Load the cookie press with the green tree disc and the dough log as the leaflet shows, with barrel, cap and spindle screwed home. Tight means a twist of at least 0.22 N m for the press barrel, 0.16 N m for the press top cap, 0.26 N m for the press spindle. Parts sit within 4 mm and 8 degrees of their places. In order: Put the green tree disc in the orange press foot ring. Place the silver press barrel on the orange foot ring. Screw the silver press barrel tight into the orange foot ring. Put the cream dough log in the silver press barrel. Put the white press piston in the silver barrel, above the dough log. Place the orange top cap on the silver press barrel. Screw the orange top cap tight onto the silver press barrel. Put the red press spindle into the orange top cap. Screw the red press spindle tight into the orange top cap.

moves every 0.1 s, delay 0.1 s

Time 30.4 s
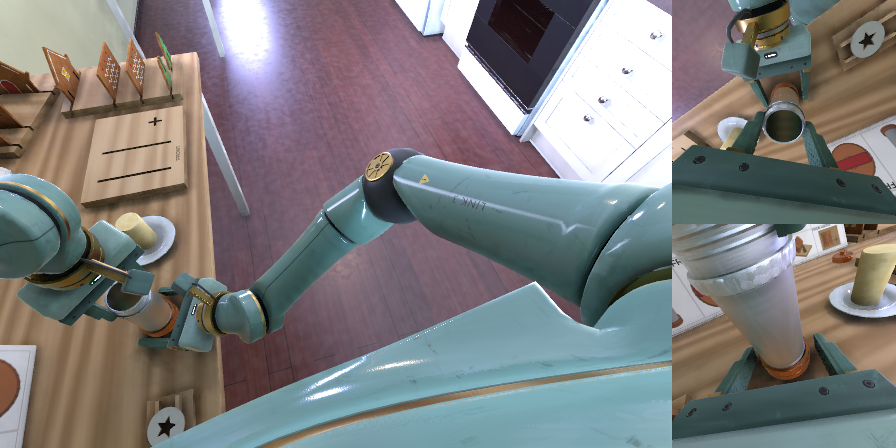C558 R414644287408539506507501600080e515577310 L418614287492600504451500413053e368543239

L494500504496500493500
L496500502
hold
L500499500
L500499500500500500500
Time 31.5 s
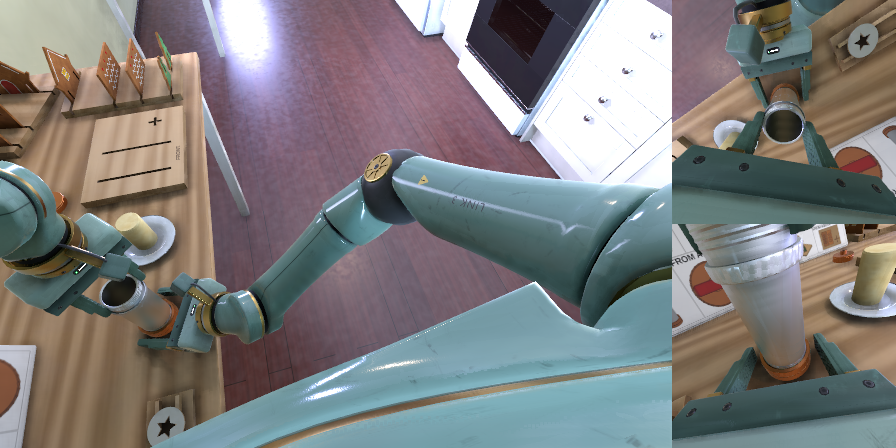C558 R414644287408539506507501600072e514576310 L416615289499600500451500413053e367543237

L501499500500511500500
L501500500500522500500
L501501500500536499500
L501501500500548499500
L501501500501553499500
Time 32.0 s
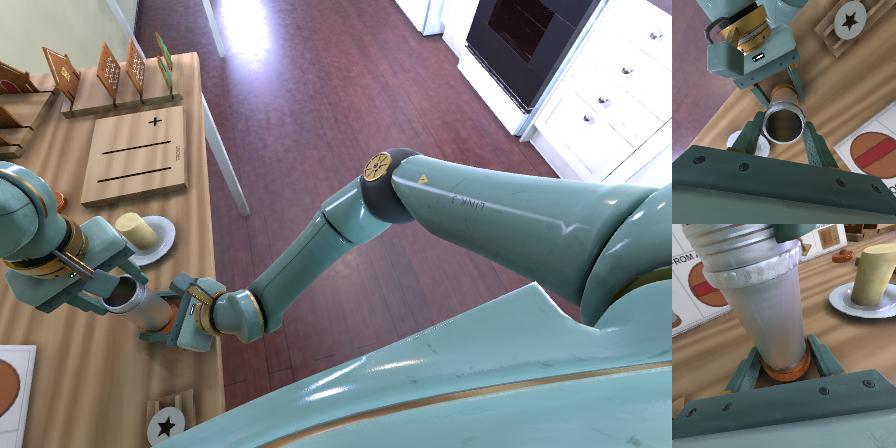C558 R414644287408539507507500600063e514576310 L416615289500600500426500433053e367544237

L501501499501554499500
L502501499501555499500
L502501499501555499500
L502501499500554499500
L501501499500554499500
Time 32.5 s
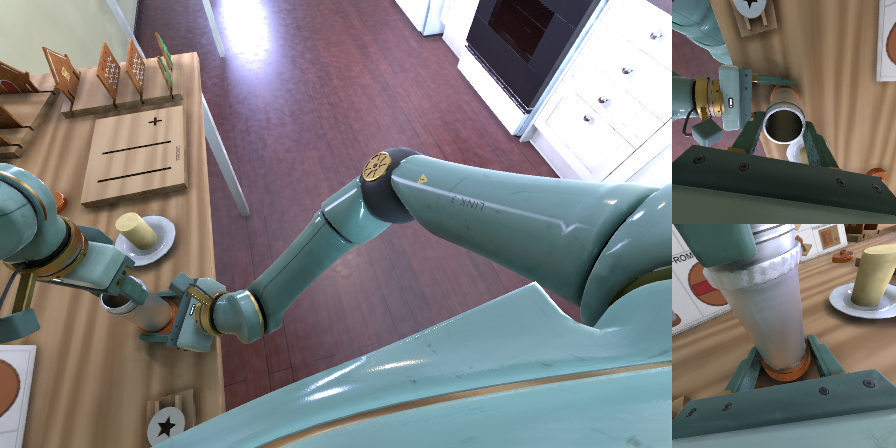C558 R414644287408539507507500600063e514576310 L416615288500600500404500527053e367547236

L501501498500554499500
L501501498500554499500
L500501498500554499500
L500501499500554499500
L500501499500555500500
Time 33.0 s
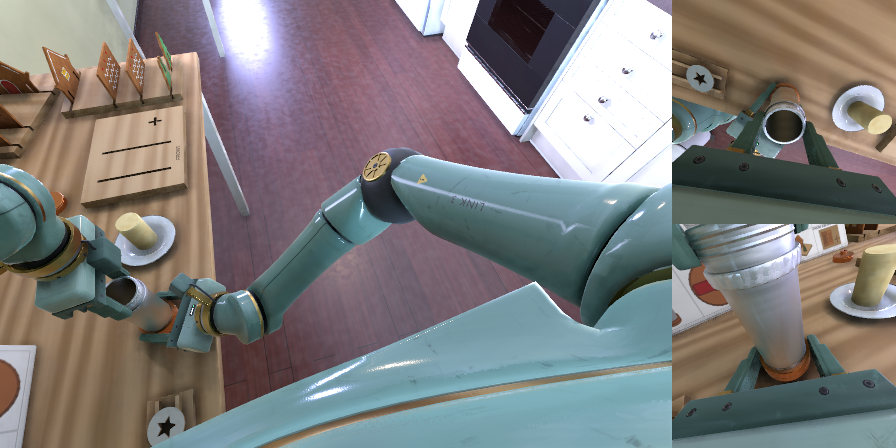C558 R414644287408539507507500600063e514576310 L416615288501600500472500596053e367550235

L500501499501555500500
L499501499501553499500
L499501499501553499500
L499501500501554500500
L500501500501554500500
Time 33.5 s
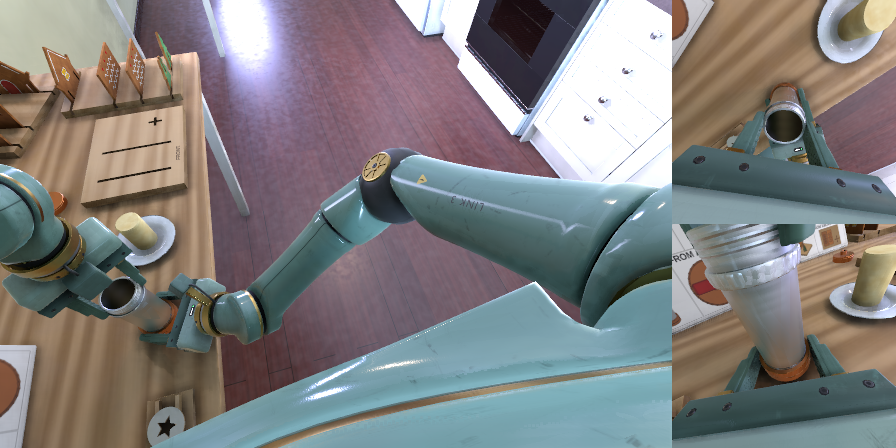C558 R414644287408539507507499600063e514576310 L416615288501600499567500575053e368553234

L500501500500554499500
L500501500500554499500
L500501501500554499500
L500501501500554499500
L501501501500554499500
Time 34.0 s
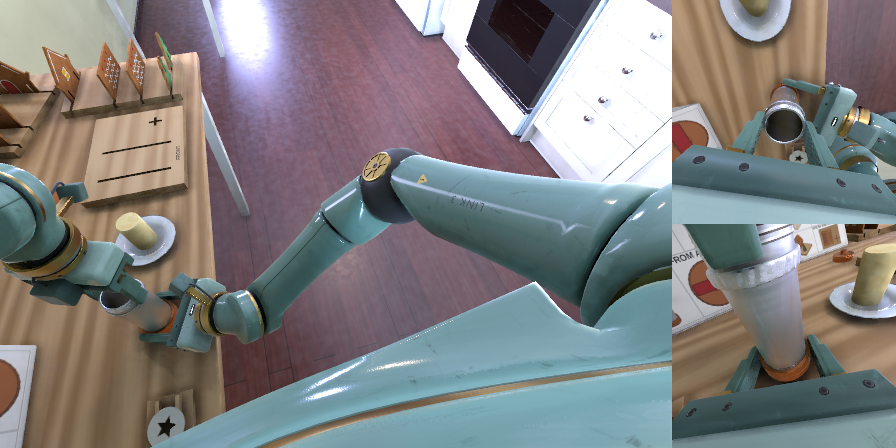C558 R414644287408539507507500600063e514576310 L415615288500600499598500483053e369556234

L501501501501552499500
L501501501500542499500
L501501500500528499515
L501500500500505499512
L500498500500483500500
